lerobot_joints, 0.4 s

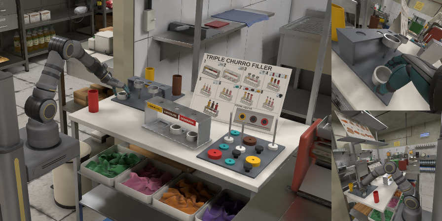R joints -2 25 13 103 -64 51 139, 564 1 26, 38 5 -92, 23 -97 5, 60, tips 13 3 105, 18 76 106, 3 75 105. Torso joints 463. Base. Camera -1011 -1387 890, 74 53 -41, 59 -81 3
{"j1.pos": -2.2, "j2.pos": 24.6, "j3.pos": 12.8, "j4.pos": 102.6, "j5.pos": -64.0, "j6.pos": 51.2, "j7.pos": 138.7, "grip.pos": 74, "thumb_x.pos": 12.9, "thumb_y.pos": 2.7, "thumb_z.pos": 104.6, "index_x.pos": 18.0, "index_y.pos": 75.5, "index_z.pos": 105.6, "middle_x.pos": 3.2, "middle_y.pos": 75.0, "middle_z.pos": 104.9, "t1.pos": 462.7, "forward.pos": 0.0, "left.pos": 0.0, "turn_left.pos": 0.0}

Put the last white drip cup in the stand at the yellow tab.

{"j1.pos": 0.0, "j2.pos": 26.6, "j3.pos": 14.6, "j4.pos": 97.5, "j5.pos": -57.0, "j6.pos": 53.7, "j7.pos": 128.7, "grip.pos": 36, "thumb_x.pos": 12.9, "thumb_y.pos": 15.1, "thumb_z.pos": 104.7, "index_x.pos": 18.0, "index_y.pos": 63.4, "index_z.pos": 105.6, "middle_x.pos": 3.7, "middle_y.pos": 65.0, "middle_z.pos": 105.1, "t1.pos": 462.7, "forward.pos": 0.0, "left.pos": -0.2, "turn_left.pos": 0.0}
